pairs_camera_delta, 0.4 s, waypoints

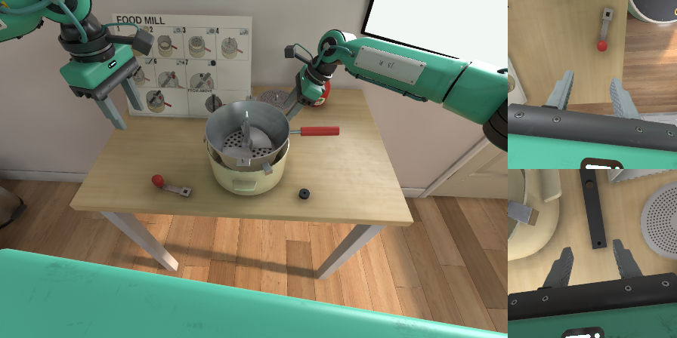R 104 -179 697, -45 52 73, 6 -80 60, 55. L -253 -112 464, 1 60 80, -29 77 -58, 51. Base. Camera 1335, 0 -60 -80

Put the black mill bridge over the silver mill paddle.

R: position x=-37 y=+34 z=+63 rotation rx=+0.3 ry=-0.3 rz=-0.5 | L: position x=+1 y=+0 z=+0 | base forward=+0 left=+0 turn_left=+0.0
